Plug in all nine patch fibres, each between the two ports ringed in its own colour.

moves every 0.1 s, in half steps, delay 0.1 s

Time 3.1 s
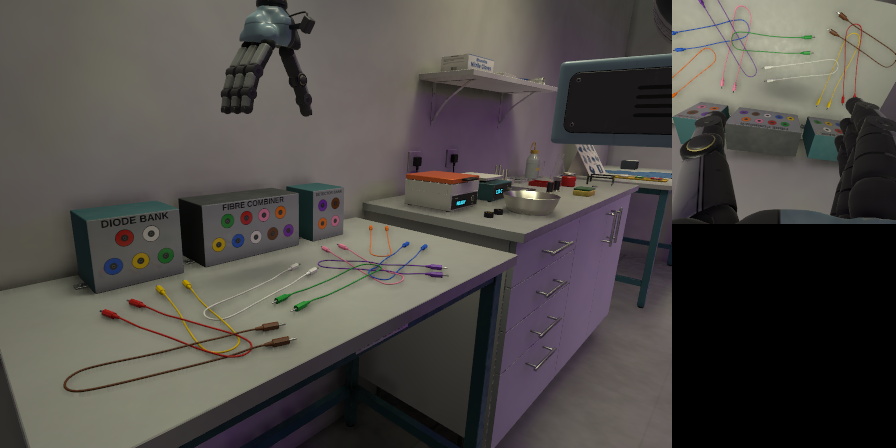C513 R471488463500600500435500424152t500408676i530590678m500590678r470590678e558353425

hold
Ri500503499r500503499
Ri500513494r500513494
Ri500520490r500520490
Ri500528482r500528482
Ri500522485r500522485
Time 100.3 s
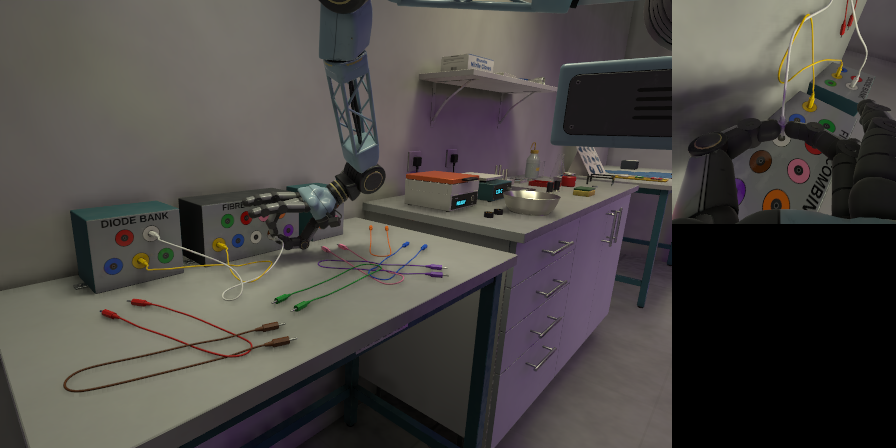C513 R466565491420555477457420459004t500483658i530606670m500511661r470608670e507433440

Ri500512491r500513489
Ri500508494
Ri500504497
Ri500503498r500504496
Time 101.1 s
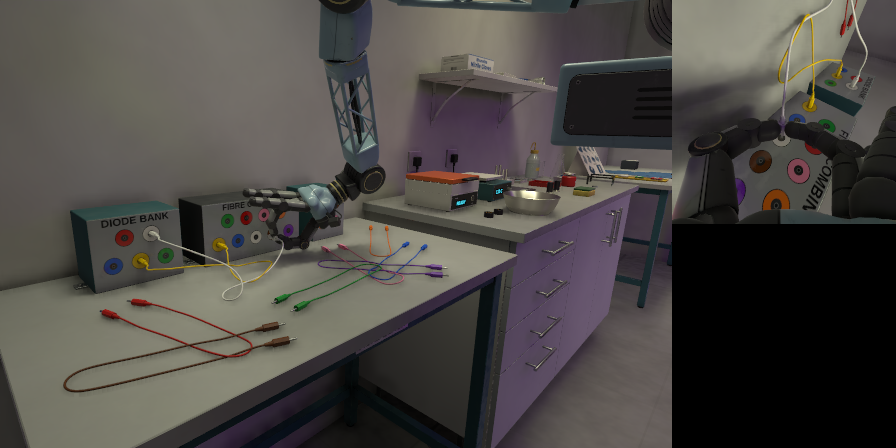C513 R465565491420555477457420459004t500483658i530627655m500511661r470624658e507433440

R480512502490500506500
R480510504491500505500
R484506506495500504500
R488502511
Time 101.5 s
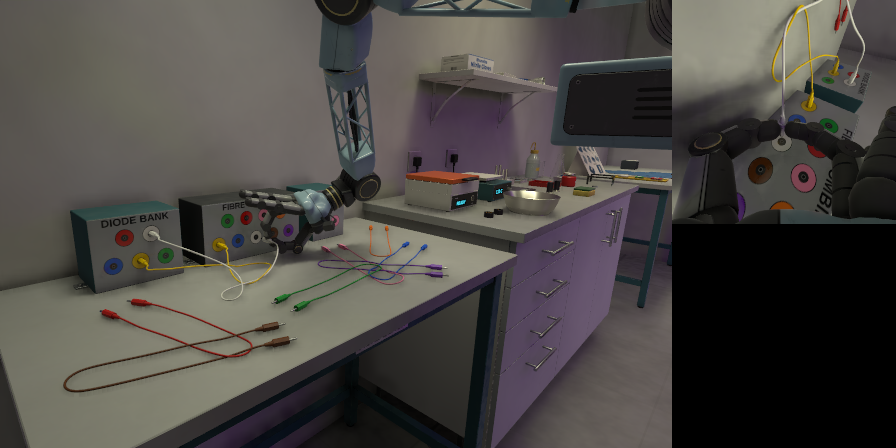C513 R461567491417550474460416464004t500483658i530627655m500511661r470624658e509437444

R491500511
R491498511
R491500511
R492500509
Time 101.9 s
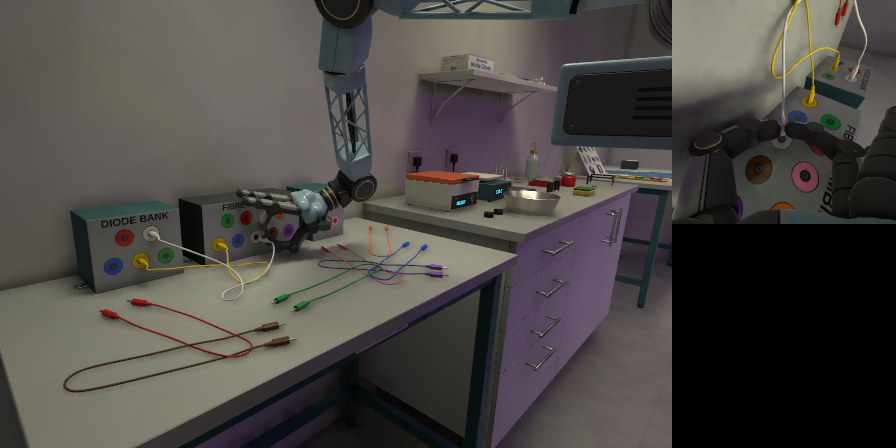C513 R459567493417549474461415464004t500483658i530627655m500511661r470624658e509438445

R495500507
hold
hold
R500500500499502498500t500503499i500498502m500496498r500500499
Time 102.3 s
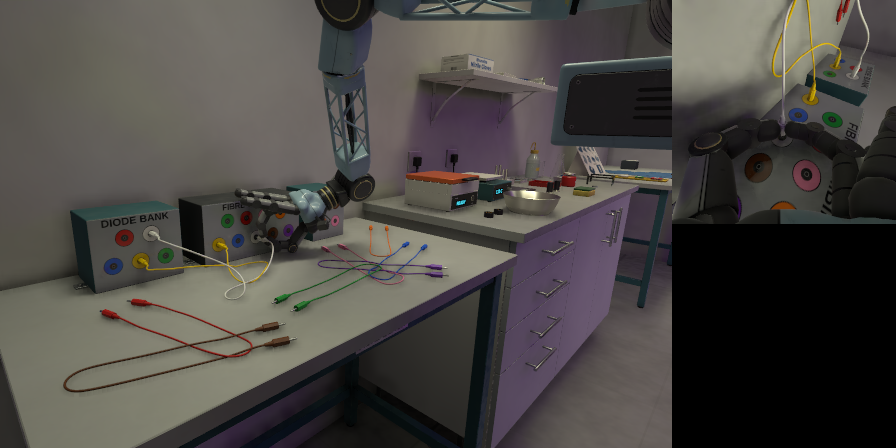C513 R458567495417549474461415464004t500483658i530627655m500511661r470624658e509439445

R500498500t500507496i500495504m500490494r500498502
Rt500511494i500492507m500484490r500494505
Rt500513493i500492506m500482489r500493506
R498500501i500492506r500491507
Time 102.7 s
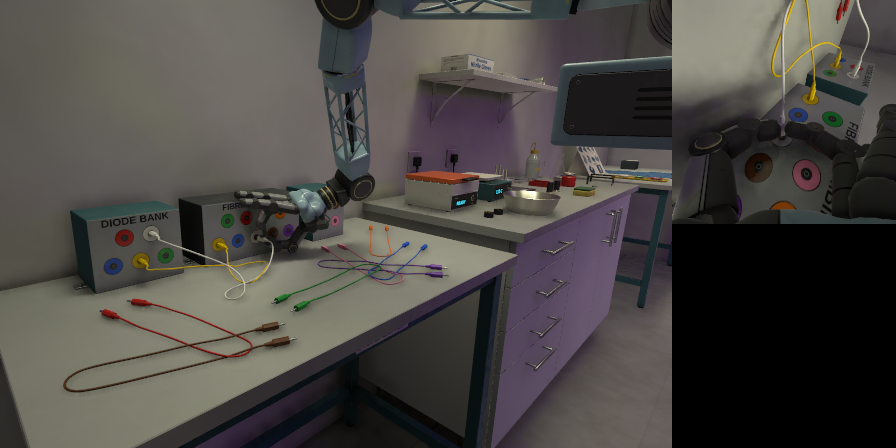C513 R458567495417550474460415465004t500483659i530621660m500511661r470619662e509438445

R495500504t500512493i500492506r500492506
R494500505t500513492i500492505m500480487r500493505
R494500505t500515490i500492505m500477484r500493505
R492500507t500517489i500492505m500474481r500492506
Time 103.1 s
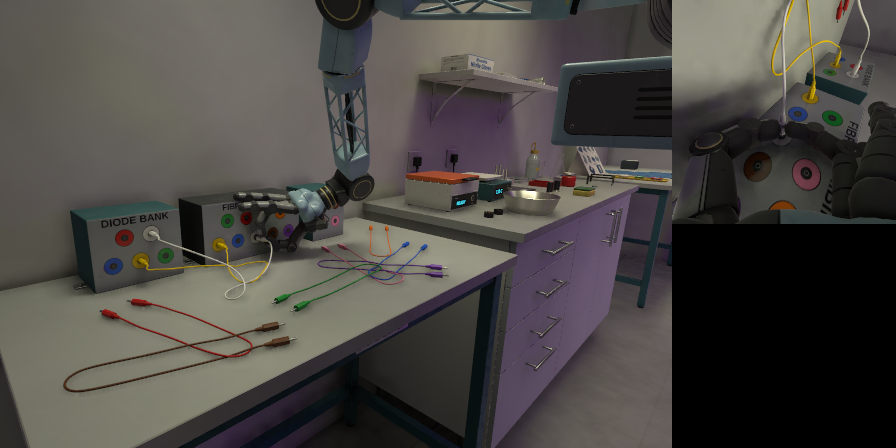C513 R458567495417549474461415464004t500484659i530611667m500511661r470616665e509439446

R491502508t500519487i500492505m500471478
Rt500521485i500492505m500468475
Rt500523483i500492504m500466472
Ri500492504
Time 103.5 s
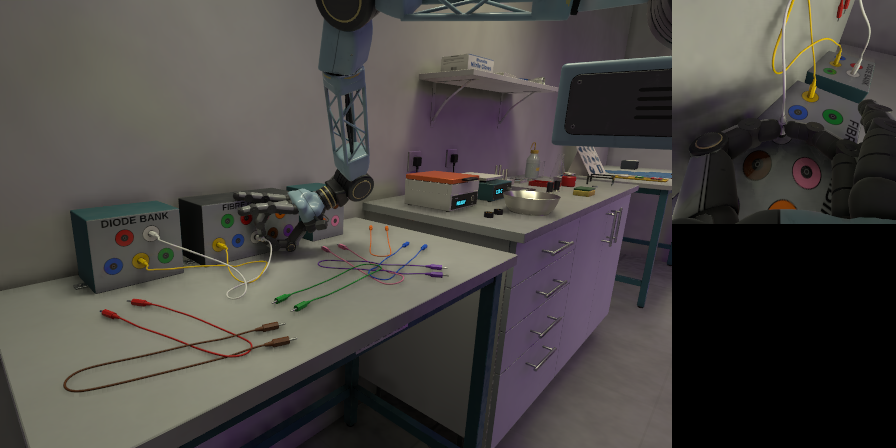C513 R457567496417549474461415463004t500484659i530603672m500511661r470617664e510439446

Ri500494503
Ri500509496r500506494
Ri500520488r500512489
Ri500520487r500515486
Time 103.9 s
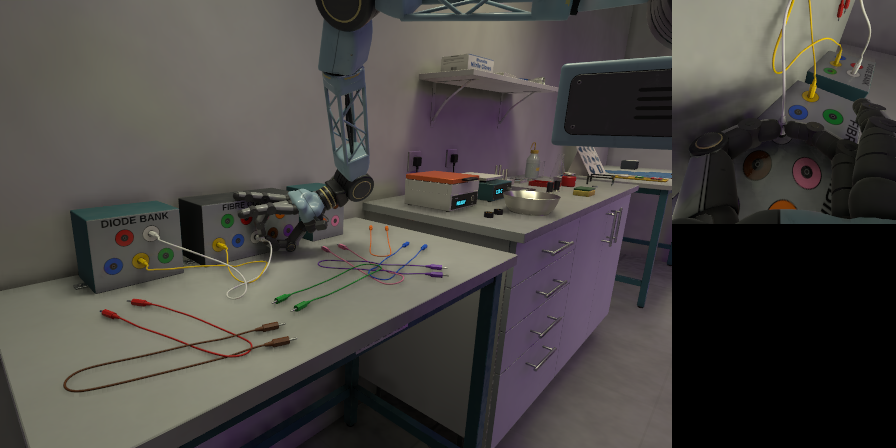C513 R457567496417549475461415464004t500484659i530601674m500511661r470618663e510439446

Ri500518487r500506495
Ri500514489r500498502
Rr500496504
Rr500497503
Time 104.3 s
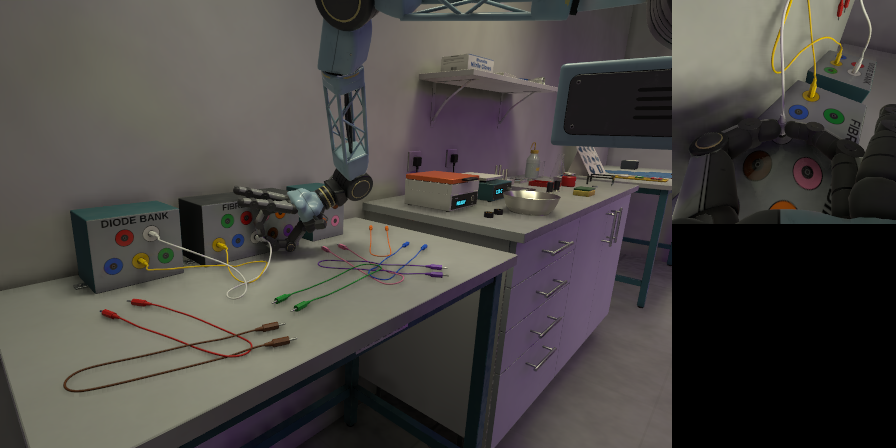C513 R457567496417550474460415465004t500484659i530624658m500511661r470627655e509439446

hold
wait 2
R498502501501502502500t500512492m500481488
R500502500503504503500t500501500m500499500
Rt500499500m500501500
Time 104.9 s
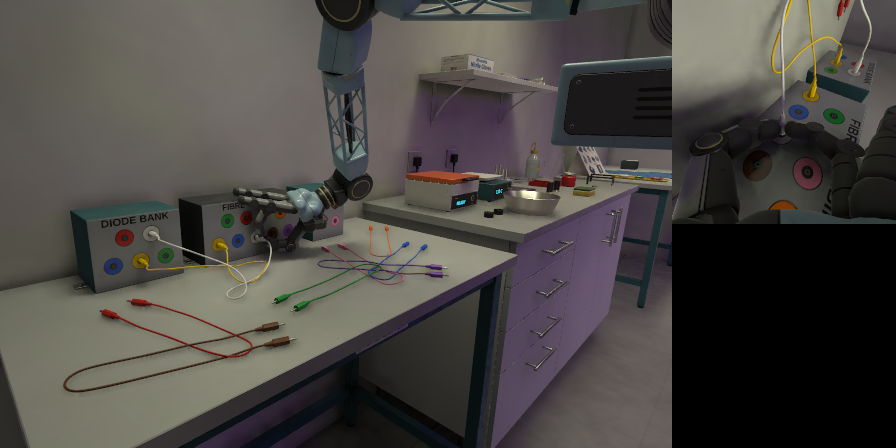C513 R457567496417549475460415465004t500484659i530626656m500511661r470625657e509439446

R500502500503502500500
Rt500498500m500501500
R502500496500502500500m500502500
R511500485497500500500t500495500m500506500
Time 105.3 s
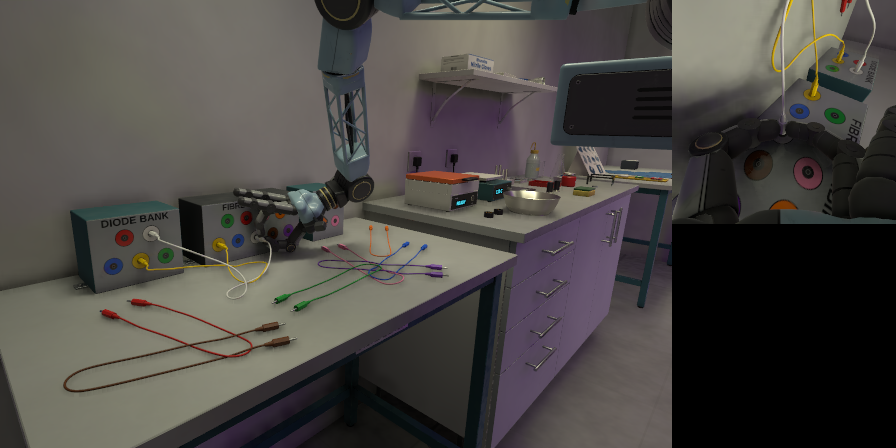C513 R457567496416549477461416464005t500483659i530626656m500512661r470625657e509439445

R523500475499496498500t500497499i500499501m500507499e495498491
R527502471500496500500t500499499m500504499e495498491
R522502473e495500491
R512502484e498498494
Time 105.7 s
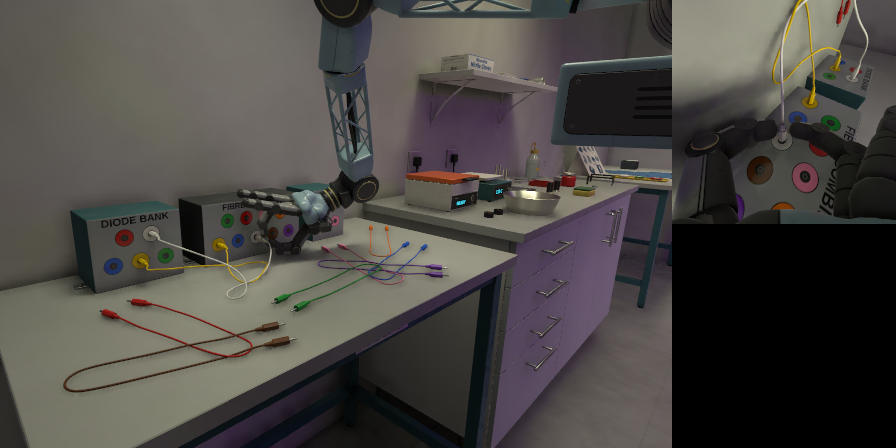C513 R460567493416549476461416464014t500480659i530626656m500517661r470625657e508438444

hold
hold
hold
Rt500505499m500496499
Rt500506499m500494499
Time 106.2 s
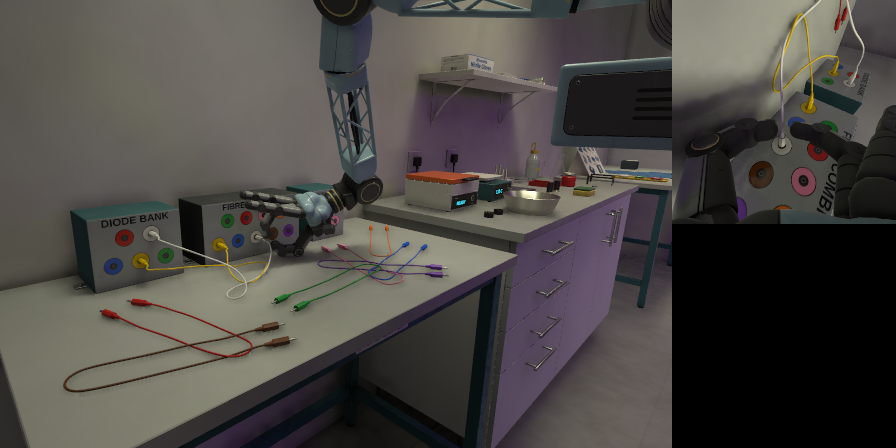C513 R462568490416549476461415464014t500480658i530625657m500518661r470625657e508437443

Rt500506500
Rt500504500m500495500
Rt500503500m500495500
Rt500503500
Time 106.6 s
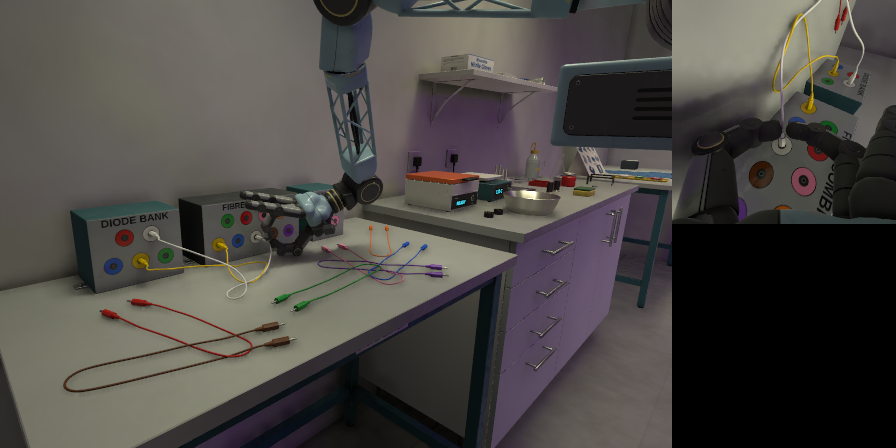C513 R462568490416549476461415464003t500486658i530625657m500512660r470625657e508438443

Rt500504500m500496500
Rt500501500m500499500
R498500501t500505497i500498502m500491495r500498501
R497500505t500512492i500495504m500480487r500495504
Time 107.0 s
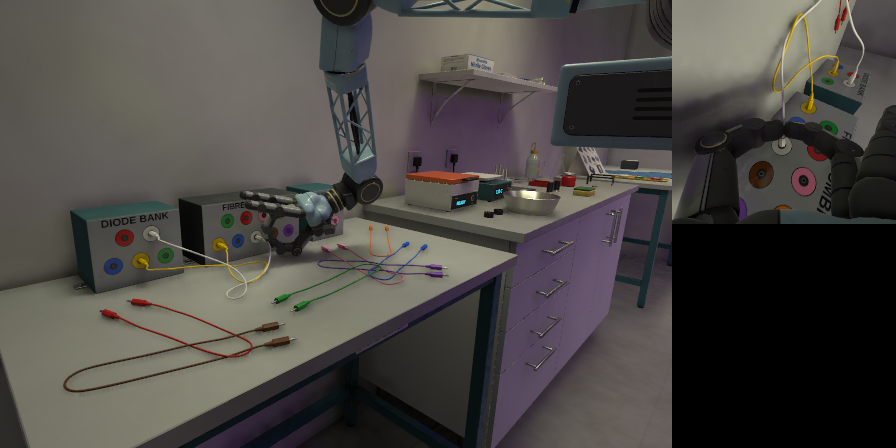C513 R462568490416549476461415464000t500488658i530625657m500509660r470625657e508438443

R491500511t500519486i500492507m500470477r500493506
R485498516t500520485i500492507m500469474r500492506
R480496517501500502500t500520485i500492506r500492506
R480498517i500492506r500492506
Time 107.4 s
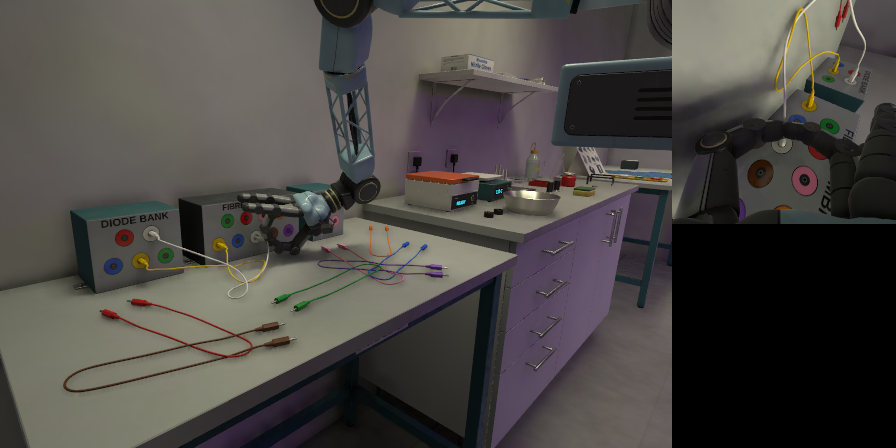C513 R461568491416549475461415464000t500489657i530618663m500507659r470618662e508438444

R482496519i500492505r500492505
Ri500492505r500492505
R480496517i500493505r500492505
Ri500492504r500492505
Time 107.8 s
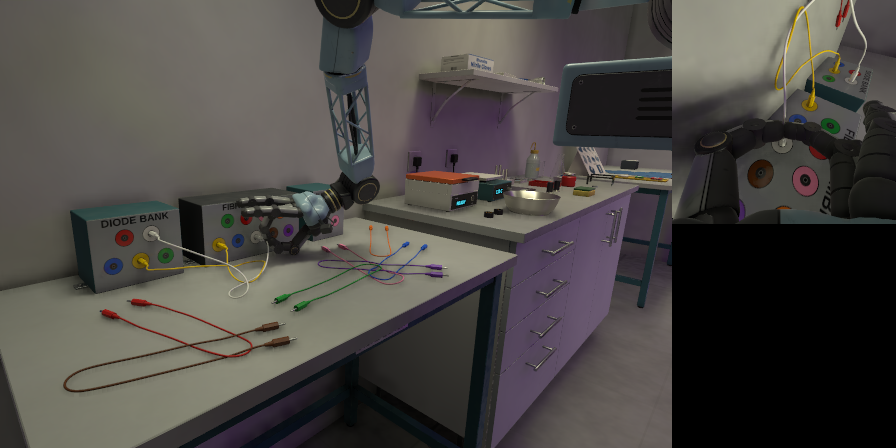C513 R460568491416549475461415464000t500489657i530607670m500507659r470607670e509439444

Rt500520486i500495503r500492505
R486498512t500517488i500499500m500472479r500496502
R495500504t500506494i500511493m500487490r500509494
R503500500t500492500i500519487m500507499r500516490
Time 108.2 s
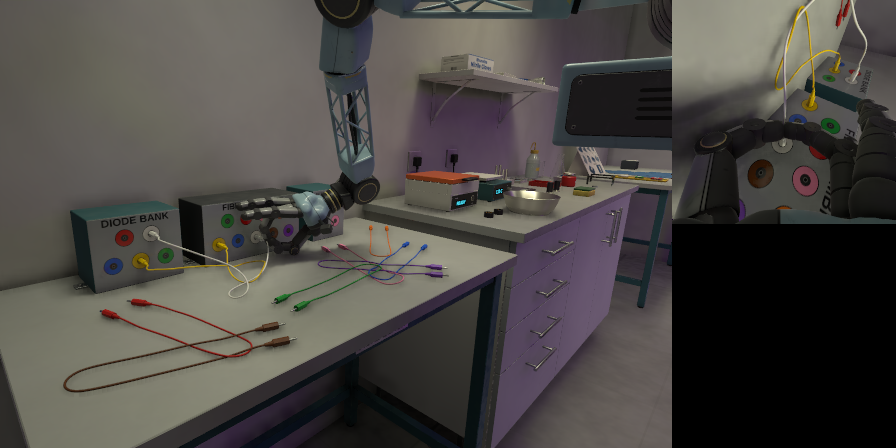C513 R460568491416549476461415464000t500489657i530602673m500507659r470600674e509438444

R507496502t500487501i500519486m500515501r500516490
R515490508t500486502i500513490m500518502r500516489
R525484510t500490501i500507494m500512502r500511491
R535476509t500496501m500504501r500508493
